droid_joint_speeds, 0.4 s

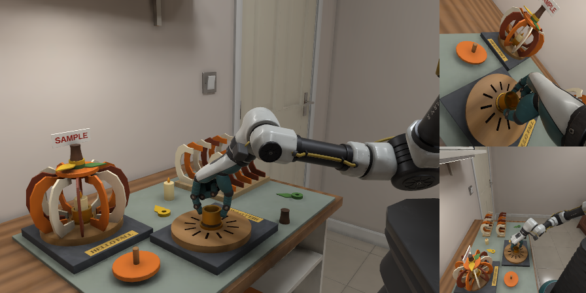R joints -7 43 117 27 -69 27, 421 -395 82, 0 -1 -100, 99 -13 0, 24, tips 15 20 124, 15 73 125, 6 45 63, -10 42 56, -22 42 51. Torso joints 449. Base. Camera 279 320 422, 17 -95 -25, -98 -17 1

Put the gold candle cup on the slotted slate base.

[0.00, -0.05, -0.03, -0.03, 0.02, -0.04, 0.91, 0.000, 0.000, 0.000, 0.000, 0.000, 0.000, 0.000, 0.000, 0.000, 0.000, 0.000, 0.000, 0.000, 0.000, 0.000, 0.000, 0.000, 0.000, 0.000]
